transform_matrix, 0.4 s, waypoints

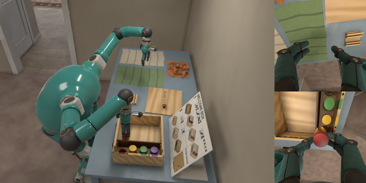R 406 -301 195, 1 0 -100, 23 -97 0, 34, tips 0 -25 145, 12 26 147, -12 26 146. L 423 372 210, -1 1 -100, -16 -99 0, 60, tips 0 39 145, 12 -38 146, -12 -38 147. Base. Camera 548 -1059 1090, -9 77 -63, 99 15 4
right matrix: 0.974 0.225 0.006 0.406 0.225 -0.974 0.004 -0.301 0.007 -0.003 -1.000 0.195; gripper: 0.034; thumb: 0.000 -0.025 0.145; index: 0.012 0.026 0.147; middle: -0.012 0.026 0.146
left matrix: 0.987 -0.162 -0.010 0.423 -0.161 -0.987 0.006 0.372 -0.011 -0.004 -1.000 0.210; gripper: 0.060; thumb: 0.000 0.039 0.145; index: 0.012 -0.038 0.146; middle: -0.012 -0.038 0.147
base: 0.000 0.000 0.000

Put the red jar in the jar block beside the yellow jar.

right matrix: 0.997 0.078 0.008 0.395 0.078 -0.997 -0.003 -0.327 0.008 0.003 -1.000 0.179; gripper: 0.019; thumb: 0.000 -0.012 0.141; index: 0.012 0.016 0.144; middle: -0.012 0.017 0.144
left matrix: 0.987 -0.162 -0.010 0.423 -0.161 -0.987 0.007 0.372 -0.011 -0.005 -1.000 0.210; thumb: 0.000 0.038 0.145; middle: -0.012 -0.037 0.147
